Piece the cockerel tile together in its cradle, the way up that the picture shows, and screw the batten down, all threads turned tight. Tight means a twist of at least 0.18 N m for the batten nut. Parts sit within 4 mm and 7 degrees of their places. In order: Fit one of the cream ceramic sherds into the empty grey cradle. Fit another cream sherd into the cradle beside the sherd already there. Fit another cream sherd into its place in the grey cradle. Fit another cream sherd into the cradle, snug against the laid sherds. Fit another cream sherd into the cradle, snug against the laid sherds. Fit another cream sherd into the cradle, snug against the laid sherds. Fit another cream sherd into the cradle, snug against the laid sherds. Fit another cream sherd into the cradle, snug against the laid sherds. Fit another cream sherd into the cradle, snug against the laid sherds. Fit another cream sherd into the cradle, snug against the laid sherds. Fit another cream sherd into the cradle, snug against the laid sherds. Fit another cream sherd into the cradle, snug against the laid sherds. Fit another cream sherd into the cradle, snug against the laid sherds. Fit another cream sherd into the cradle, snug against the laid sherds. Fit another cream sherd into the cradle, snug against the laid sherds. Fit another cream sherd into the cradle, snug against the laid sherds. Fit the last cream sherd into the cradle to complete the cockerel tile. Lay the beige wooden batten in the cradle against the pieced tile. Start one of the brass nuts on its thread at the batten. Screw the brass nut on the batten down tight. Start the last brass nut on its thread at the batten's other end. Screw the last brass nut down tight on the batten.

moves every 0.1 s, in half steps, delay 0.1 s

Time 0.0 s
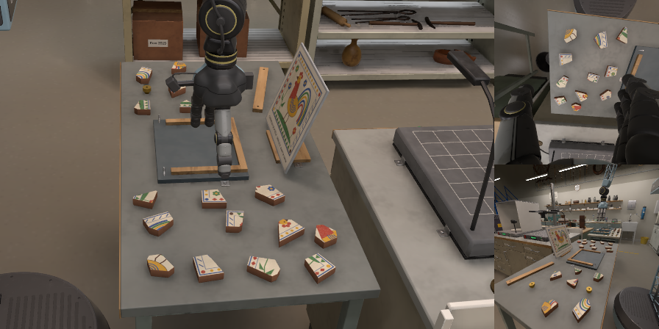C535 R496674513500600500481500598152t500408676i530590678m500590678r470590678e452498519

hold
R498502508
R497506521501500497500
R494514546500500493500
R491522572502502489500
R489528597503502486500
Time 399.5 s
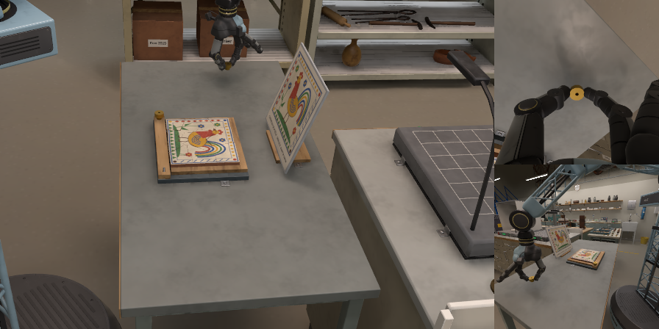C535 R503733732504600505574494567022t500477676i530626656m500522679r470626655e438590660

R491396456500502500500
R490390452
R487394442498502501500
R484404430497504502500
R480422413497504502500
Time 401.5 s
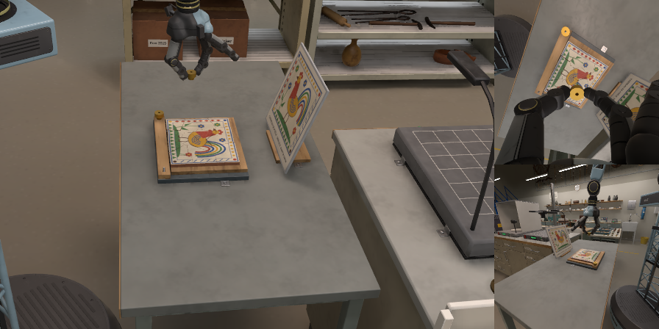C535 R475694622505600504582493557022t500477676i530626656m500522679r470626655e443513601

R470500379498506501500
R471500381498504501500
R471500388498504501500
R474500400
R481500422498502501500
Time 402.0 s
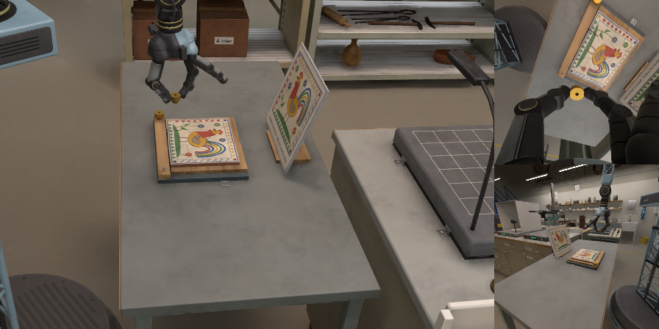C535 R467694590506600504584493553022t500477676i530626656m500522679r470626655e449510579

R488500448498502501500
R492500472
R498500489500502500500
hold
hold
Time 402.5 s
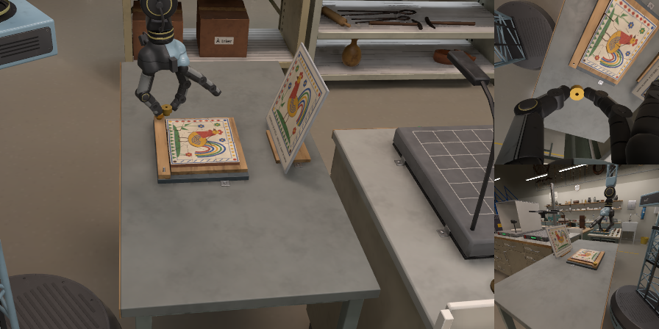C535 R464694580505600503585494552022t500477676i530626656m500522679r470626655e450509572

hold
R499502503
R500510500e500510500
R500524500e499524498
R500536500e499536498
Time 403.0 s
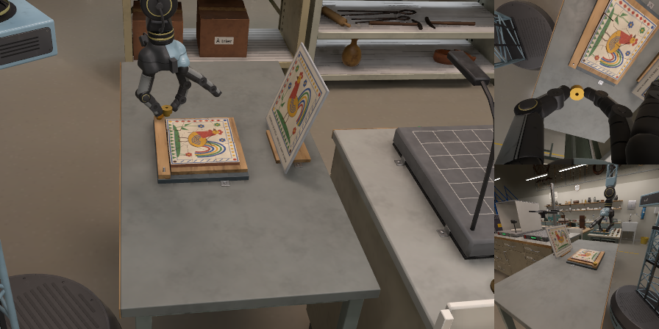C535 R464696580505600503585494552022t500477676i530626656m500522679r470626655e450512572

R500544500e503544501
R500550500e508550502
R500550500e508548502
R498544501e503544501
R498540501e500540500
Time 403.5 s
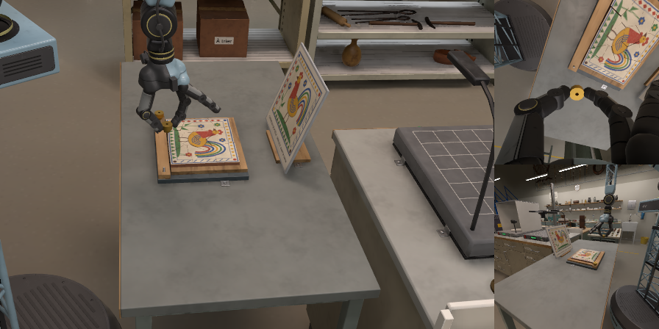C535 R465709580505600503585494552022t500477676i530626656m500522679r470626655e452525573

R500536500e496536498
R502538499e496538498
R500542500e500542500
R500542500e500542500
R500542500e500542500
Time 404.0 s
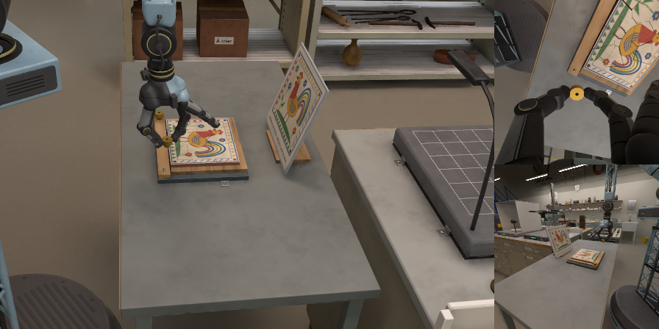C535 R464720580505600503585494552022t500477676i530626656m500522679r470626655e452536573

R499540498e498540501
R499538498e497538499
R500538500e497538499
R500536500e496538500
R500528500e487530499
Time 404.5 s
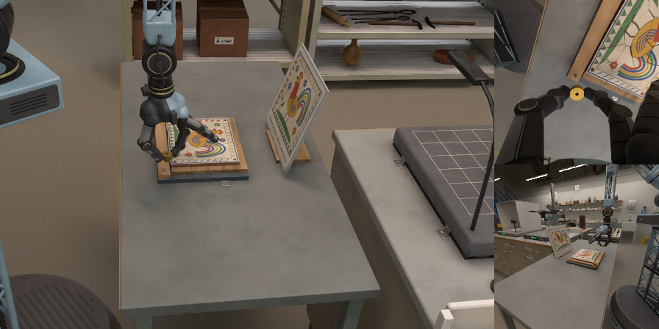C535 R464731580505600503585494552022t500477676i530626656m500522679r470626655e451547573

R500514500e489516498
hold
hold
hold
hold
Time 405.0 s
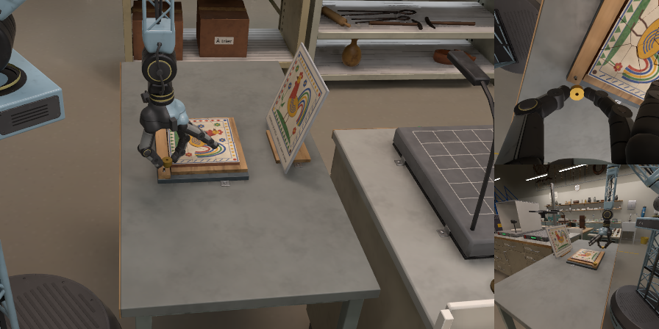C535 R465733580505600503585494552022t500477676i530626656m500522679r470626655e450549572

hold
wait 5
R494502506
R490506514
R487508518
R488506515
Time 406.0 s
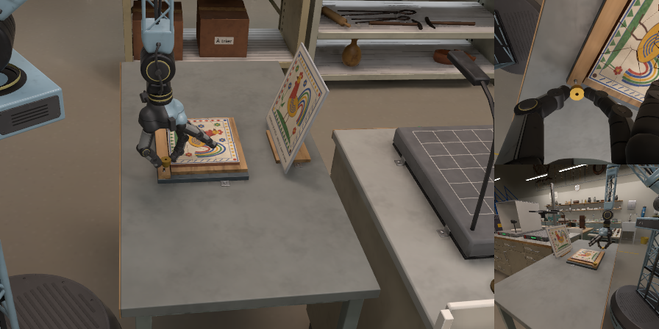C535 R463735582505600503585494552022t500477676i530626656m500522679r470626655e451550575

R493504507
R497506502
R500508500
R500508500
R500506500
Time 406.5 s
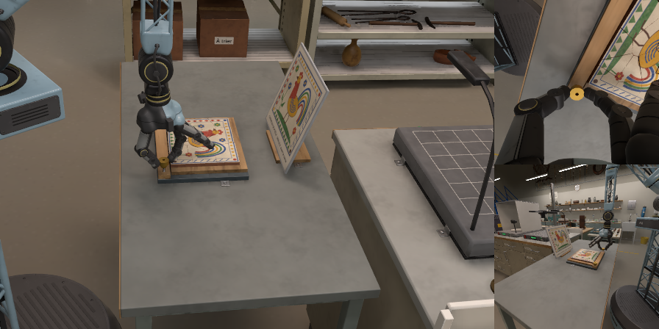C535 R462736583505600503585494552022t500477676i530626656m500522679r470626655e452552576

R500506500
R500506500
hold
hold
hold
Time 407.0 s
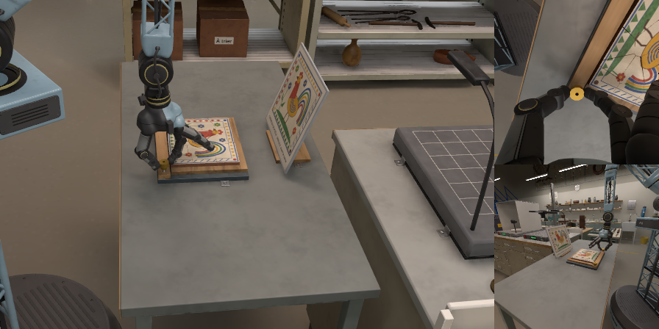C535 R462738583505600503585494552022t500477676i530626656m500522679r470626655e453553576

hold
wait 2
R500506500500524500500
R500510500499552503500
R501508502499580503500
R501502502499598506500
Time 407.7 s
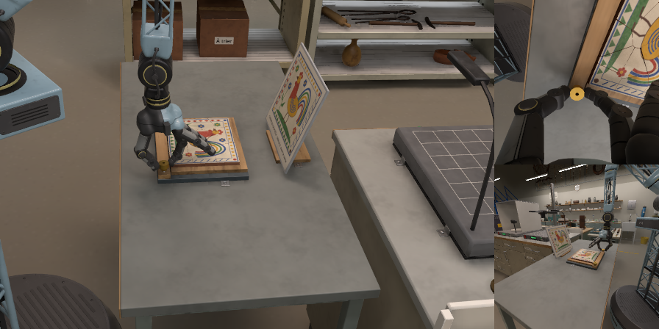C535 R462739583505600502596495528022t500477676i530626656m500522679r470626655e454554578

R499500503499606506500
R499500503500606504500
R500500500502606503500
R500500500502606503500t500499500m500496499
R501500502502606503500t500499499m500494498
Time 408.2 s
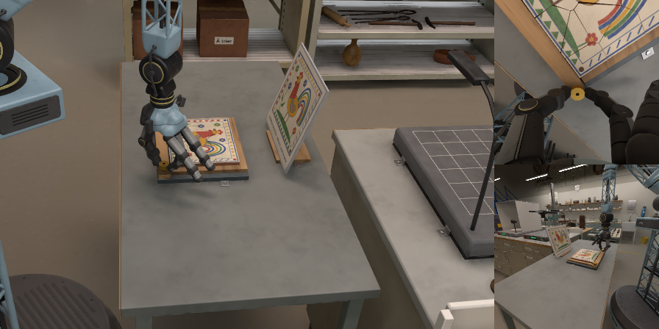C535 R463739584501600499575499434022t500478676i530626656m500523679r470626655e454554580

R501500502501608502500t500499499m500491498
R500500500500608500500m500488497
R498500501500598500500t500501499m500487496
R497500502500560500500t500503499m500486496
R497500502500520500500
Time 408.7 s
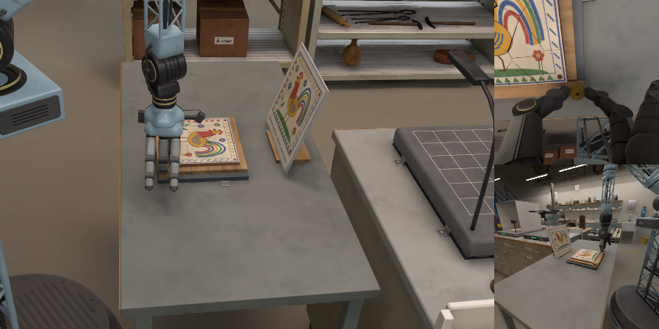C535 R463739583500600499489499401023t500476675i530626656m500523679r470626655e454554580

hold
R499500503
Rt500501501i500501499m500498500
R499496503t500501500m500499500
R499492503502488499500t500499500i500501500m500500499
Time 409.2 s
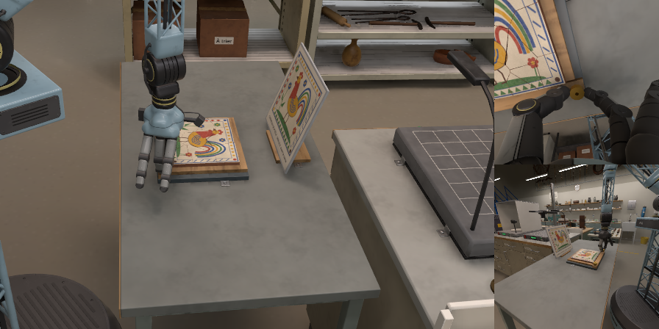C535 R463739583500600499485499401024t500476676i530625656m500523679r470626655e453554581

R499490503502448499500m500499499
R501492497501408502500t500498500m500498499
R500496500500390500500t500498500m500499500
R498500501500388500500t500496500i500499501m500502500
R500500496500390500500t500495500i500500501m500504499
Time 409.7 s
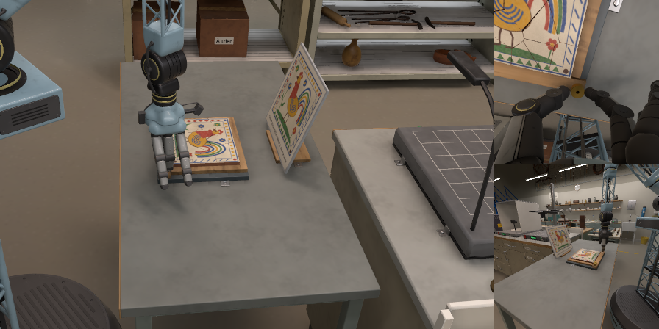C535 R463737584500600500552500414028t500474676i530626656m500526679r470626655e452553581

R500500500500390500500t500497500r500499501
R500500500500390500500t500498500m500502499
R499500498500390500500i500499501
R499500498500390500500r500499501
R500500500500390500500
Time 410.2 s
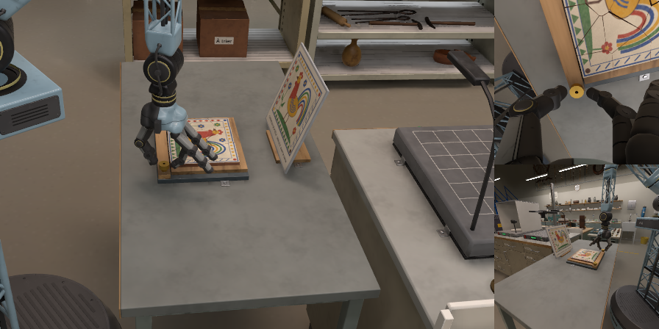C535 R463737583500600500600500504035t500470676i530625657m500528678r470625656e452553581

R500500500500390500500
R500500500500390500500
R499500498500390500500
R499500498500390500500
R500500500500390500500
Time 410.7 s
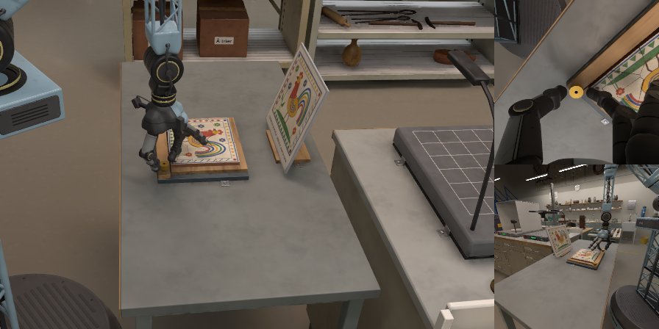C535 R462737583500600500545500589035t500470676i530625657m500528678r470625657e452553581

R500498500500390500500
R500498500500392500500
R502500499500392500500
R502500499500390500500
R500500500500390500500
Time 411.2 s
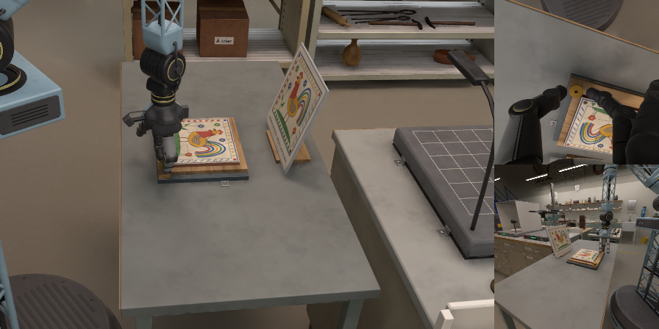C535 R463737583500600500444500583035t500470676i530625657m500528678r470625657e452553580

R499500498500390500500
R500500500500390500500
R500504500500390500500
R500506500500398500500
R500506500500438500500
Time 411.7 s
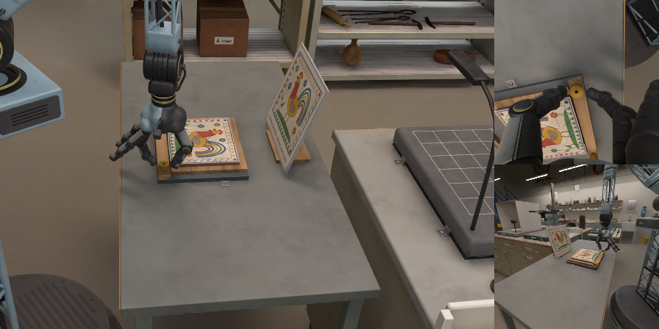C535 R462738583500600500400500492035t500470676i530625657m500528678r470625657e452553581

R500502500500480500500e499502503
hold
hold
Rt500505500i500502498m500494500r500501499
hold
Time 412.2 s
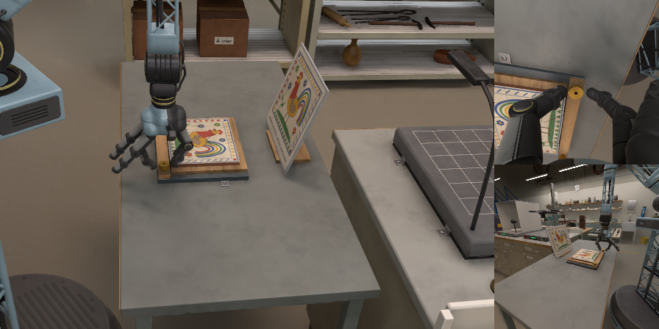C535 R462738583500600500403500474034t500470676i530625657m500528678r470625657e452554582

hold
Ri500502498
Rt500503500
Rt500504500
Rt500505500m500499501
Rt500506499m500498501
Rt500506498
Rt500505497m500496499
Rm500496498
